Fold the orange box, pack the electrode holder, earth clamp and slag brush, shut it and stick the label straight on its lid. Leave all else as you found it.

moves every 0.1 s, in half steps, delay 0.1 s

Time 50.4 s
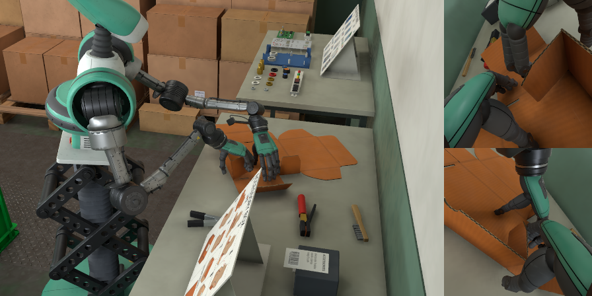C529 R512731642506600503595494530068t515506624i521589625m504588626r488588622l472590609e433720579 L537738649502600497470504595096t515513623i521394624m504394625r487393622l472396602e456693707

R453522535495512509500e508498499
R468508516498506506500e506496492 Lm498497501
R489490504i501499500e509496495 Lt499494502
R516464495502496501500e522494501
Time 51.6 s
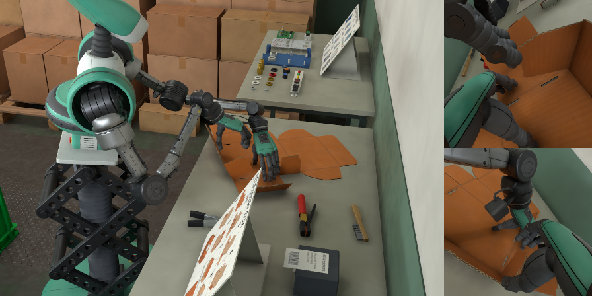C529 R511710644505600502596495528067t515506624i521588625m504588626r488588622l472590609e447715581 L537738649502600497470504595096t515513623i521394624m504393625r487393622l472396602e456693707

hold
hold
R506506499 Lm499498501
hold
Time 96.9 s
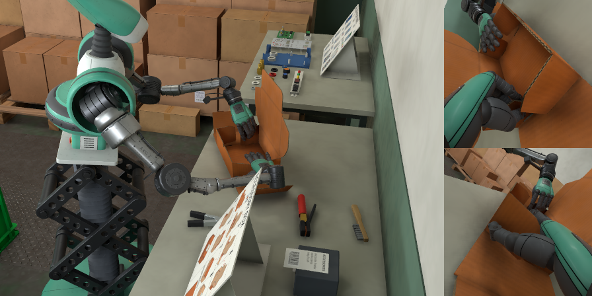C529 R532741634495590543478457587076t579558596i527644596m505653602r482645597l454627578e466698569 L524732700532595506479501598000t515459623i521447625m502449624r488450621l473451609e428701739

Rt495500503i501498503l506493510
Rt499498501i501498503l511493510
Rt504491500i500498503l514492509
R500524503495500504500t505487501i499500500l512492508
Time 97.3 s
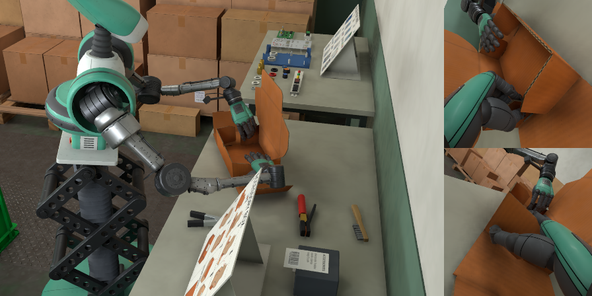C529 R532741634495590543478457587077t577555599i528642599m505653602r482645597l464623585e466698569 L524732700532595506479501598000t515459623i521447625m502449624r488450621l473451609e428701739

R500524503496500502500t503491501i499501498l506492508
R499524502496500502500t497502501i499502497l496495506
Rt495508501i500503496l493497504
Rt494509501i500502498l492499501
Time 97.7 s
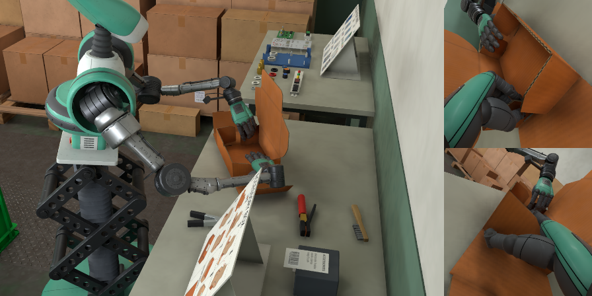C529 R533741635497590544476457587083t578550600i527643597m505653602r482645597l465621588e466699568 L524732700532595506479501598000t515459623i521447625m502449624r488450621l473451609e428701739

R498526499l491501498
Rt498502501i500500501l490502496
Rt501494502i500499502l491502495
Rt503487503i500498503l495500499
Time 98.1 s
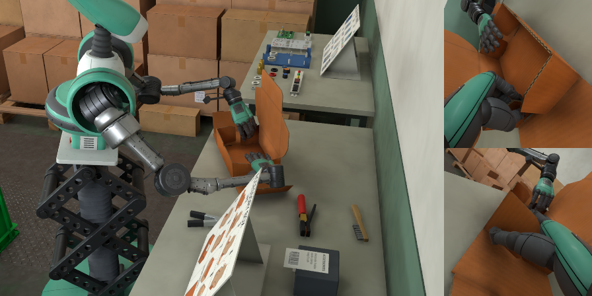C529 R532741634497590543476457587080t575554601i527644596m505653602r482645597l455625581e466699568 L524732700532595506479501598000t515459623i521447625m502449624r488450621l473451609e428701739

R500524500496502505500t504487503i500499500l501498502
R499522502499502502500t500497502i501504494l509495507
R502522501497500500500t498502502i501505494l513494509
R502522501498500499500
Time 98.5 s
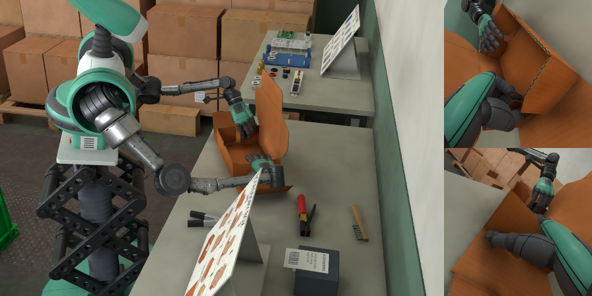C529 R533741634498590543476457587087t578547603i527645596m505653602r482645597l462623584e466698569 L524732700532595506479501598000t515459623i521447625m502449624r488450621l473451609e428701739

hold
Rt507504493i499499501l492499501
Rt510500492l490499500
Rt509498493i498497503l490498501
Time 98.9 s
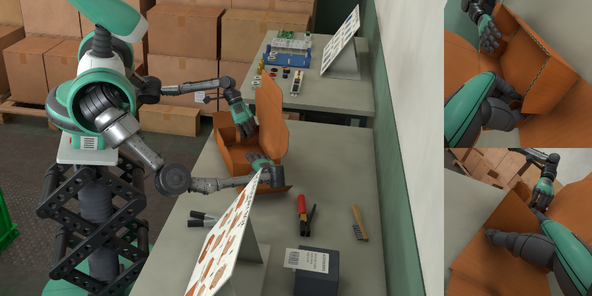C529 R533741635499590544475457587084t583550598i527646594m505653602r482645597l459625583e466699569 L524732700532595506479501598000t515459623i521447625m502449624r488450621l473451609e428701739

Rt501503498i499496505l492495504
R499522502497502500500t496506500i499494506l496494506
R499522502498502499500t495508501i500494506l501494508
R500522500498500499500
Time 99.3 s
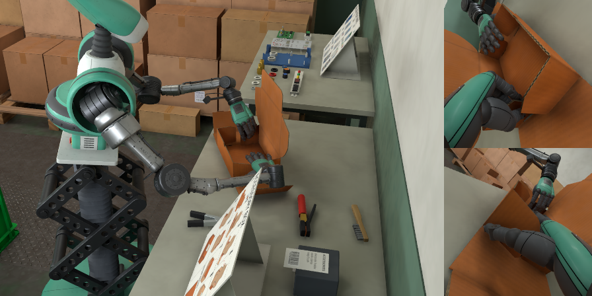C529 R534741635501590544475458587077t583554596i526640601m505653602r482645597l454622586e465699568 L524732700532595506479501598000t515459623i521447625m502449624r488450621l473451609e428701739

R500524500498500499500
hold
hold
R501524498497502500500 L500516503500500503500t505470484i498519491m503509495r500503499
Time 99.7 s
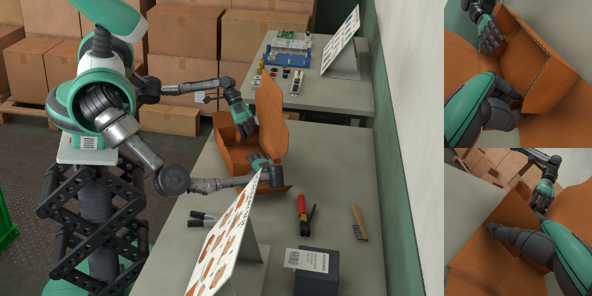C529 R534741635503589545473458587074t582556596i526638602m505653602r482645597l456621587e465699568 L524732700532595506479501598000t515459623i521447625m502449624r488450621l473451609e428701739

R503524500499502494500 L503510502t502487495i499508497m501504498r500501499
R503522500500502493500 L503504502499500502500t500501500i499500500m499500500r500499500l500499500
R503520500500502493500 L504496501i499499500m499499500
L503466502t500501500i500498500m500498500r500498500l500498500
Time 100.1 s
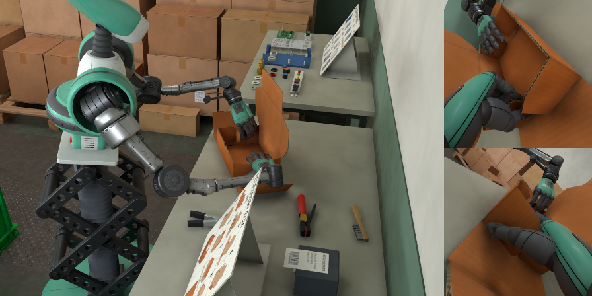C529 R536741635508589545471458586075t583556596i526638602m505653602r482645597l456620589e464700568 L524731701532595506479501598000t515462623i521446626m501448625r488449621l473451609e428701739

L503434502500498500500t500501500i500498500m500498500r500497500l500497500
Rt514496488i501507493l507505495 L501412506499494502500t500504500i500495500m500495500r500495500l500496500
Rt515493488i502508491l509505495 L497412510495486504500t500511500i500490500m500490500r500486500l500483500
Rt514492489i502509490l509505495 L490426530488464509500t500517500i500487500m500486501r499482501l501479498
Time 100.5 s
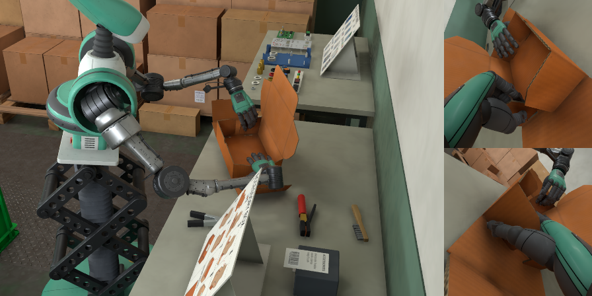C529 R535742635508589545472459586079t592554588i527644596m505653602r482645597l462622586e464700568 L524716701530595506475502597011t515467624i521441626m501442625r487443621l473442610e431697742

Rt504500494i502506491l506504494 L482444547483444515500t500516500m500489500r500489500l502481498
Rt497510496i501503496l498501498 L476456557480432520500t500506500m502493500r501494500l501489498
Rt494513498i499497504l495499501 L475460559479430521500t500499501m502497500r501498500l499499500
Rt494510499i499499501l494498503 L476462557479430521500t500496501l498503501e471500515
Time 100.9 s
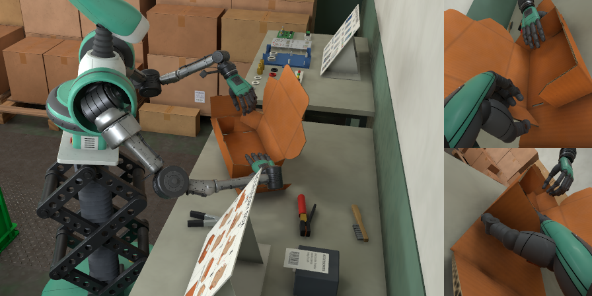C529 R535742635509589545472459587076t594559581i528647592m505653602r482645597l464625583e464700568 L519705712516599504435508576034t515479624i521431626m503431625r488430622l474424608e425696747

Ri498501498l495497503 L476464557479430521500m501499500r500499500e476500512
Ri499504493l498498501 L476464557479430521500
L476470557480430520500l500501500
Rl501501499 L477498553481434518500
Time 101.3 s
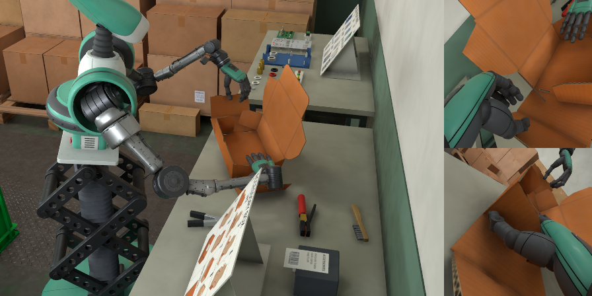C529 R535742635509589545472459587071t591564581i526647593m505653602r482645597l460622586e464700568 L513698724503600493406505534032t515477625i521431626m504430625r488429622l472427609e420696749

Ri502504493 L480534545483442515500r500501500
L485576529487458510500
Rt499501500i503504493 L493600515492472504500
Ri503504493 L496606505497482500500
